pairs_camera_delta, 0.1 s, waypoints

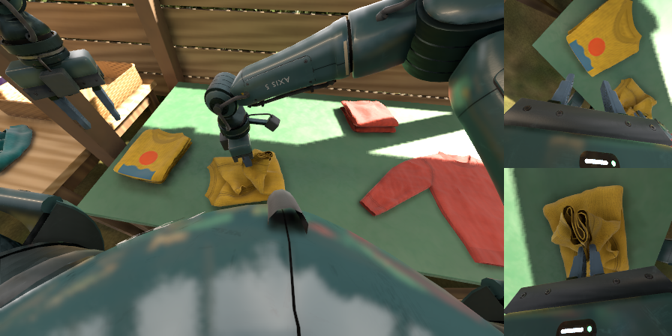R -12 -21 485, 19 55 81, 13 81 -58, 8. L -344 -113 381, 0 59 81, 86 -41 31, 50. Base. Head 9 54. Camera 474, 0 -58 -81

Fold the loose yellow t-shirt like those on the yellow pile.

R: position x=-16 y=+11 z=+13 rotation rx=+0.8 ry=+2.0 rz=-1.4 grip=-1 | L: position x=+0 y=+0 z=+0 | base forward=+0 left=-1 turn_left=+0.0 | head pan=-0.1 tilt=-0.1
